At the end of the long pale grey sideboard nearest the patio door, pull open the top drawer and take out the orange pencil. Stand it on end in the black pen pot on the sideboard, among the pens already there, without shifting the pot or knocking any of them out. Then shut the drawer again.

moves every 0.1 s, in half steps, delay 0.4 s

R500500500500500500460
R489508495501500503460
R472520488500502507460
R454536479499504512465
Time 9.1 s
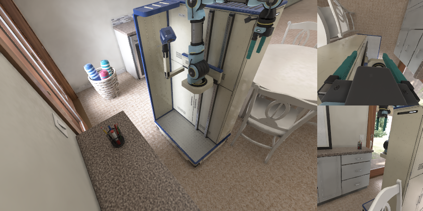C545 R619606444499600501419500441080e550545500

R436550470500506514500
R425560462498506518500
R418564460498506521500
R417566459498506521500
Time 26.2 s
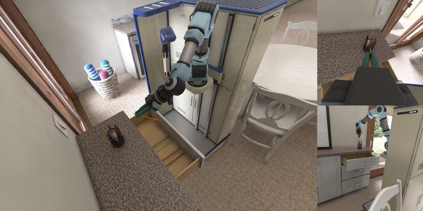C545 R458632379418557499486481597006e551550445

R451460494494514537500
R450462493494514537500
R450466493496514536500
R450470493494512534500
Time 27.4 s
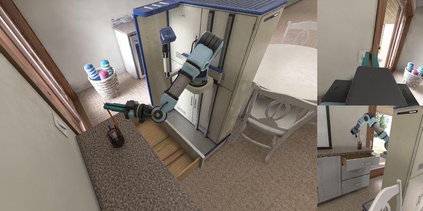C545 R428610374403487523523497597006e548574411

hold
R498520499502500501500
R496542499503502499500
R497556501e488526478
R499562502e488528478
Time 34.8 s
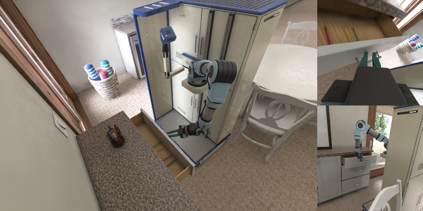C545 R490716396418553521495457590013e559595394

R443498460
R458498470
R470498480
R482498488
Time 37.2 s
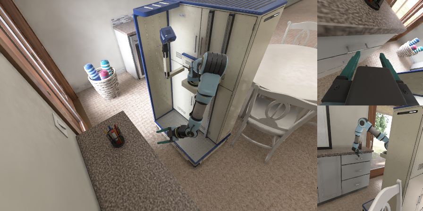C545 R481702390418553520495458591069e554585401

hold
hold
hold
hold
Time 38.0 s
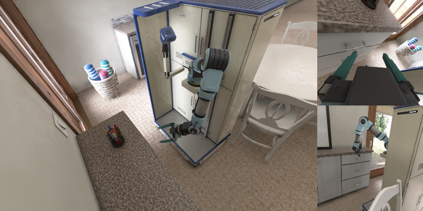C545 R483701391418553521495458591080e555583402

hold
hold
hold
hold
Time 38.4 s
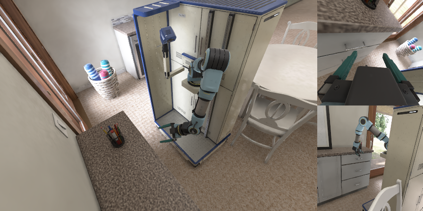C545 R483701391418553521495458591080e555583402

done
